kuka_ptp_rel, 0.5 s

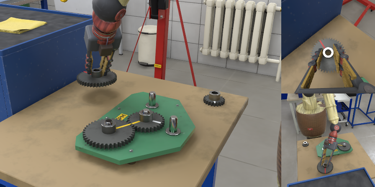R joints -27 31 39 77 -75 30 -60, 724 199 97, 54 -27 -80, -45 -89 -1, 33. Torso joints 262. Camera -48 838 480, 61 -66 -43, -73 -68 0

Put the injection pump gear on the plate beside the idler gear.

PTP_REL {A1 4.37, A2 -12.92, A3 10.44, A4 3.98, A5 -21.58, A6 -14.16, A7 -0.59}
GRIP(0.4)
